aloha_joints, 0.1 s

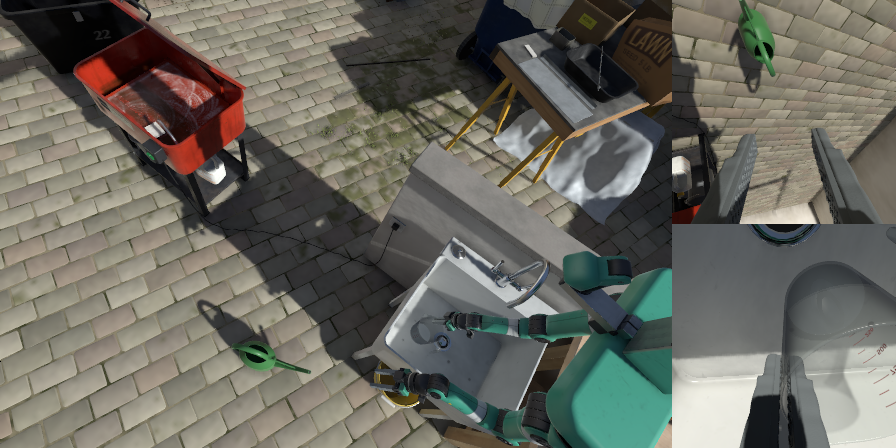R joints -34 1 54 -10 -38 37, 247 -63 134, 30 8 -95, -7 100 6, 5. L joints 20 -21 114 -16 -54 2, 276 361 336, 52 43 -74, -37 89 26, 44. Torso joints 385. Base. Camera 453 650 1730, 25 -37 -90, -64 -76 13
[0.358, -0.362, 1.989, -0.285, -0.935, 0.028, 0.55, -0.591, 0.013, 0.939, -0.167, -0.656, 0.651, 0.07, 0.385, 0.000, 0.000, 0.000]

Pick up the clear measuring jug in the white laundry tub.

[0.358, -0.362, 1.989, -0.284, -0.936, 0.026, 0.55, -0.604, 0.091, 0.781, -0.244, -0.593, 0.854, 0.00, 0.385, 0.000, 0.000, -0.001]
